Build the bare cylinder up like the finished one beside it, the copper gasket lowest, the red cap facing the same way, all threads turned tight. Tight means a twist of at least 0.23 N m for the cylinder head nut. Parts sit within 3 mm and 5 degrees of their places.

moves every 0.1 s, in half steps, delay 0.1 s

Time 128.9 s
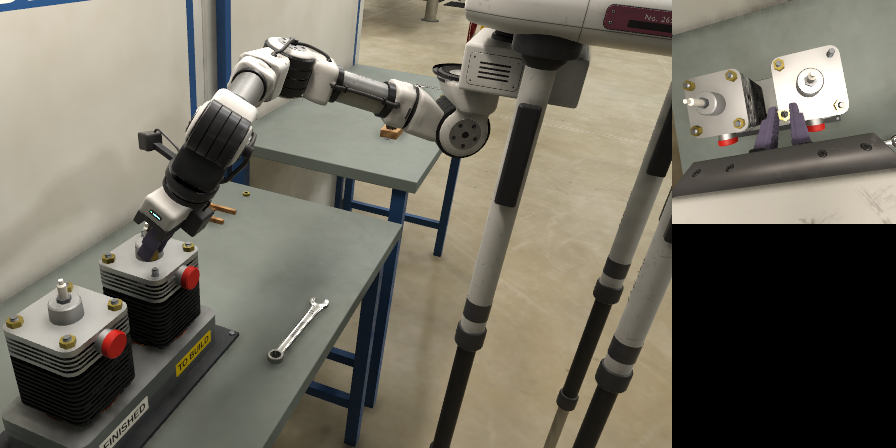C529 R442612427453586519535499593016e483562505

R502512500
R502512500
R502512500
R500512500
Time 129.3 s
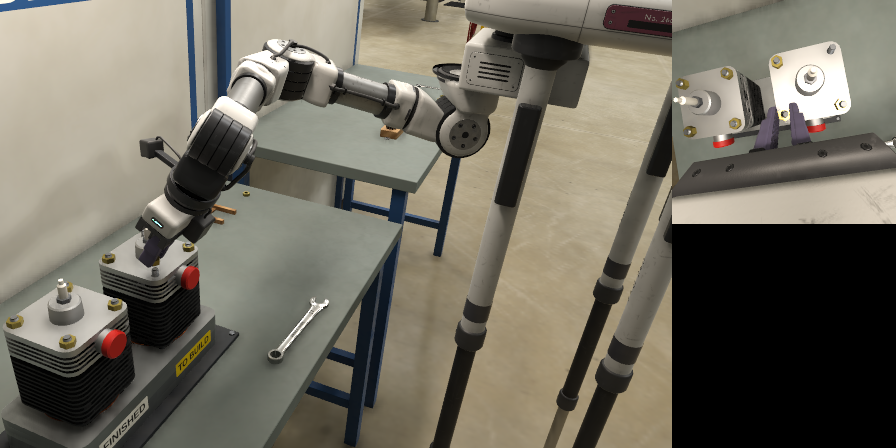C529 R442615427453586519535499593016e483563505

R500512500
R500512500
R500512500
R500512500
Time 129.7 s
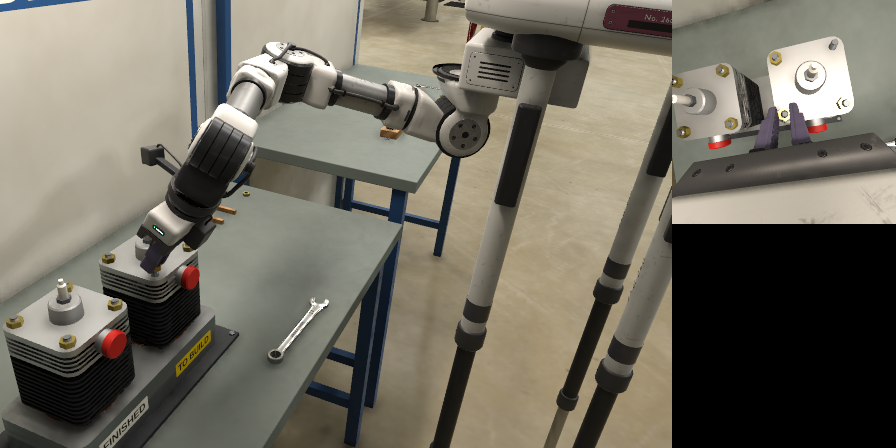C529 R442617427453586519535499593016e482565505

R500508500
hold
hold
R500504500502500502512
hold
